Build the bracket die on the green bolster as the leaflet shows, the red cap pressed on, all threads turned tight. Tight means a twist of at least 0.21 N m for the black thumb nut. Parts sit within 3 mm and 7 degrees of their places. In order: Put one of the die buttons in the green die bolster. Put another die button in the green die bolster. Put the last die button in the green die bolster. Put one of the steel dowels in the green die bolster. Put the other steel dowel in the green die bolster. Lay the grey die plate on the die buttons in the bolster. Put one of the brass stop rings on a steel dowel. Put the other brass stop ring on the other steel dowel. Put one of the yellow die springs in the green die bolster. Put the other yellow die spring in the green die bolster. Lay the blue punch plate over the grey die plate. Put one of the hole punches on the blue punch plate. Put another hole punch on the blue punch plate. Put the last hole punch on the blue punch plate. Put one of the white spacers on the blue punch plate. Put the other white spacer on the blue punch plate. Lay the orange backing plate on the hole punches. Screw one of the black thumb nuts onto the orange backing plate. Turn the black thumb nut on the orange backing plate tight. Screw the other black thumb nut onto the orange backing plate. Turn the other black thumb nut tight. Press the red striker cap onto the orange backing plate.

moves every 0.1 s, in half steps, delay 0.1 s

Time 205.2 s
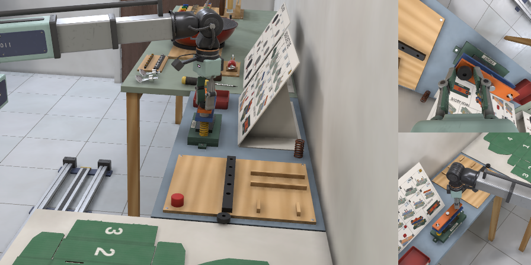C523 R511639632500600500444500583038e487584627

R500500500500342500500
R500500500500340500500
R500500500500338500500
R500500500500338500500
R500500500500338500500
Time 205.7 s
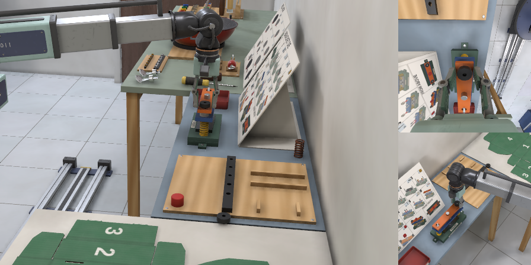C523 R511639632500600500400500493038e487584627

R500500500500338500500
R500500500500338500500
R500500500500338500500
R500500500499338502500
R500500500499338502500
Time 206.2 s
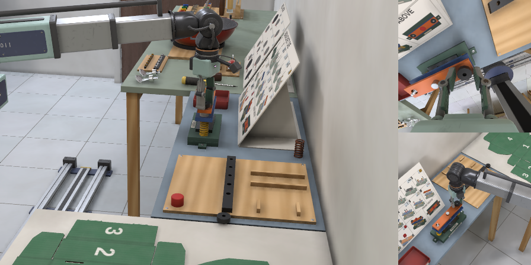C523 R511639632500600500460500408038e487584627

R502500501500338500500
R502500501500338500500
R500500500500338500500
R500500500500342500483
R500500500500378500500
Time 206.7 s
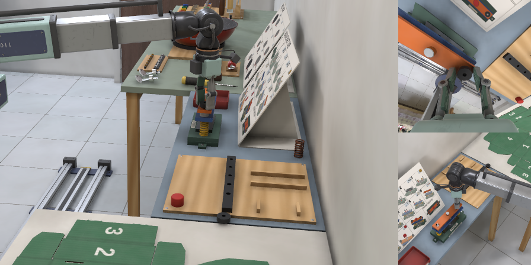C523 R511639632500600500563500422038e487584627

R500500500500424500500
hold
hold
hold
R500500500500502500500
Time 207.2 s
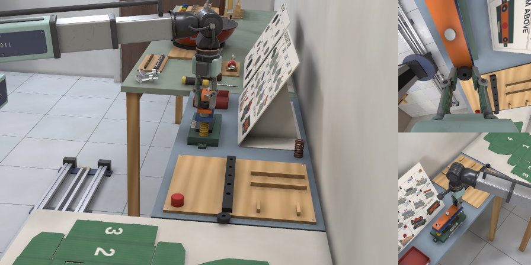C523 R511639632500600500594500466031e487584627

R500500500500540500500
R500500500500588500500
R500502500500628500500
R500502500500650500500
R500502500500658500500
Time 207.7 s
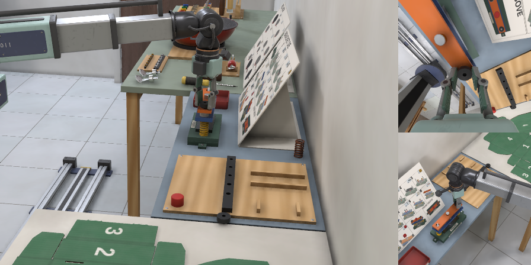C523 R511639632500600500577500436031e487584627

R500502500500660500500
R500502500500662500500
R500500500500662500500
R499500502500662500500
R499500502500662500500
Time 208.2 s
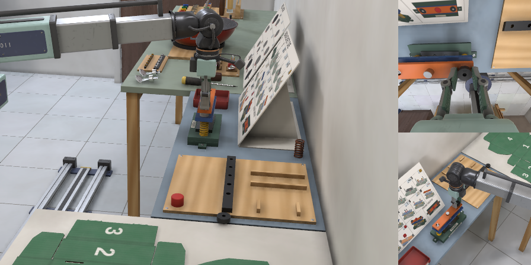C523 R511639632500600500481500402031e487584627

R499500502500652500500
R499500502500636500500
R499500502500610500500
R499500502500584500500
R499500502500566500500
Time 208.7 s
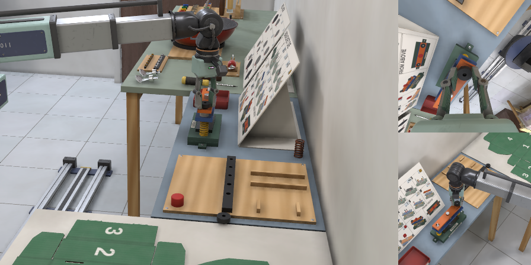C523 R511639632500600500408500461031e487584627

R499500502500556500500
R499500502500554500500
R501500503500552500500
R501500503500552500500
R501500503500552500500
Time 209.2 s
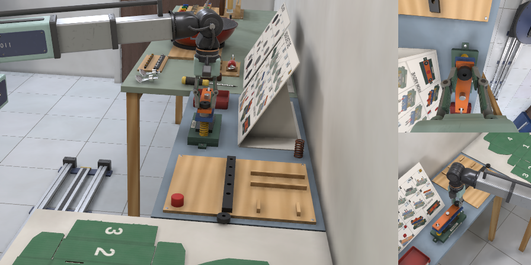C523 R511639632500600500400500502031e487584627

R501500503500552500500
R501500503500550500500
R501500503500550500500
R501500503500550500500
R501500503500552500500
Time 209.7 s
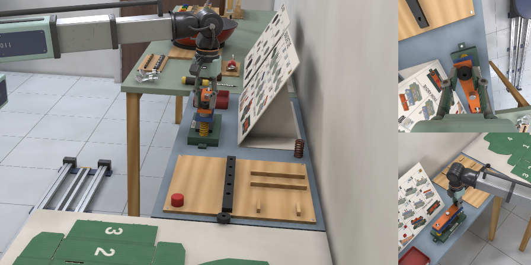C523 R511639632500600500407500536031e487584627

R501500503500552500500
R501500503500546500500
R500500500500536500500
R498500499500526500500
R498500499500520500500
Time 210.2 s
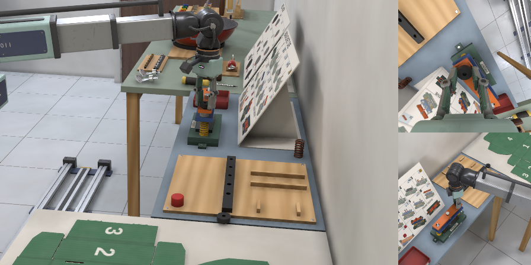C523 R511639632500600500422500563031e487584627

R498500499500518500500
R500500500500520500500
R500500500500536500500
R500500500500556500500
R500500500500560500500
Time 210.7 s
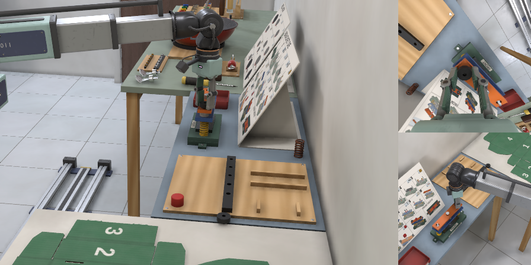C523 R511639632500600500432500573030e487584627

R500500500500550500500
R500500500500530500490
hold
R500500500500492500500
hold
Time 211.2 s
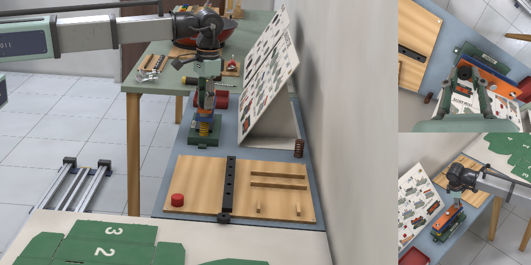C523 R511639632500600500455500589029e487584627

hold
hold
hold
R500500500500496500510
hold
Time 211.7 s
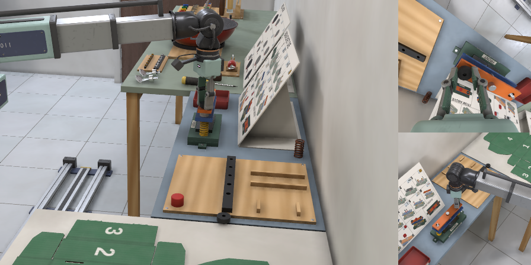C523 R511639632500600500452500588029e487584627

hold
hold
hold
hold
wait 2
R500488500
